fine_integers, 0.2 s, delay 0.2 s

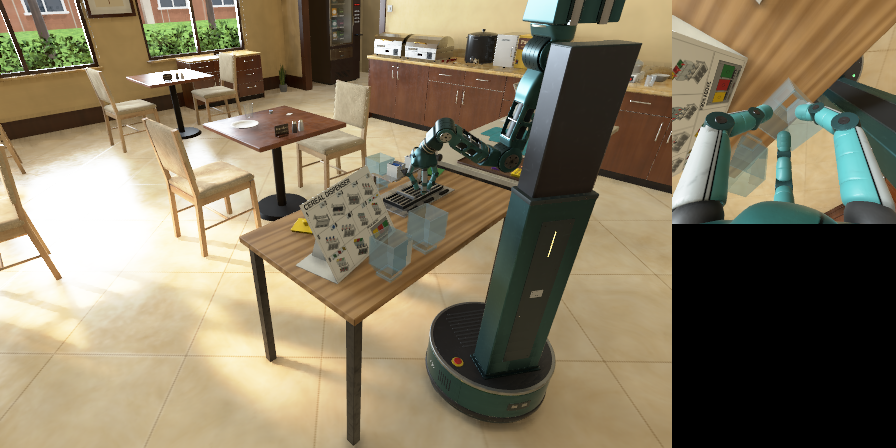R 142 335 977, 3 -7 -100, -72 -70 3, 32, tips 0 -24 153, 21 12 153, -22 12 153. Base. Camera -1120 879 1613, 85 -14 -51, -18 -98 -2
14158,33490,97729,28449,-12001,893,3238,0,-2420,15253,2112,1220,15274,-2155,1244,15255,0,0,0

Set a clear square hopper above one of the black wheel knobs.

6423,37385,95266,29136,-8369,1583,3213,0,-2349,15252,2135,1202,15269,-2114,1232,15247,1,-1,-4
